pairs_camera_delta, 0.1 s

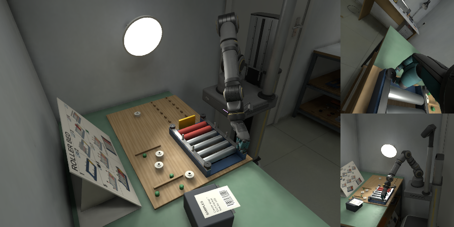R 277 139 827, 3 83 55, 14 54 -83, 1, tips 7 30 102, 14 50 104, 6 38 52. Base. Camera 647, -4 -83 -55

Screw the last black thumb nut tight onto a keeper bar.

position x=+2 y=-1 z=+1 rotation rx=+0.1 ry=-0.1 rz=-0.2 grip=-1 thumb thumb_x=+10 thumb_y=+22 thumb_z=-10 index index_x=+5 index_y=-26 index_z=-13 middle middle_x=+0 middle_y=+0 middle_z=+0 | base forward=+0 left=+0 turn_left=+0.0
